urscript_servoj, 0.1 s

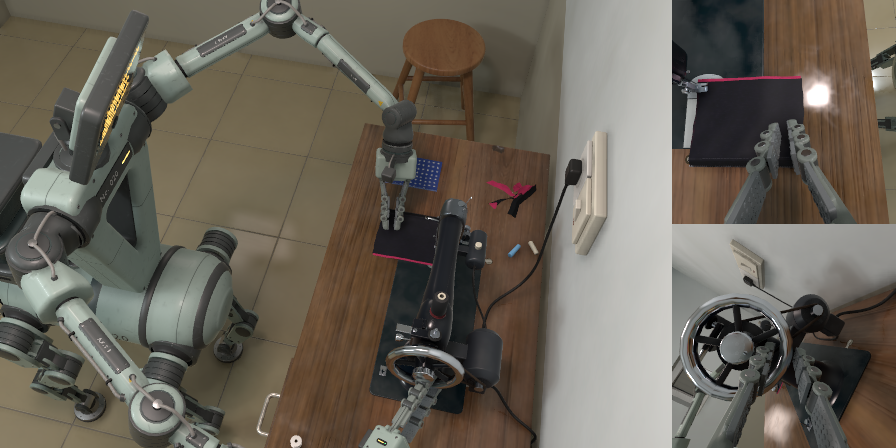R joints 79 37 -93 31 9 77 -32, 776 -231 878, 34 94 3, 31 -8 -95, 29. L joints 112 43 -124 82 -49 59 -57, 640 181 783, 8 -41 -91, -98 -18 0, 12. Torso joints 240. Camera 731 -729 1978, -14 58 -80, 97 23 0
servoj([1.3823, 0.6409, -1.6301, 0.5443, 0.1579, 1.3407, -0.5593]) # right
rq_move(192) # right
servoj([1.9560, 0.7430, -2.1634, 1.4256, -0.8623, 1.0347, -0.9870]) # left
rq_move(230) # left
set_torso([0.240])

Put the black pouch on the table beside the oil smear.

servoj([1.3745, 0.6888, -1.6192, 0.5591, 0.1555, 1.3660, -0.5564]) # right
servoj([1.9886, 0.7883, -2.1818, 1.5355, -0.8980, 1.0036, -0.9300]) # left
rq_move(229) # left
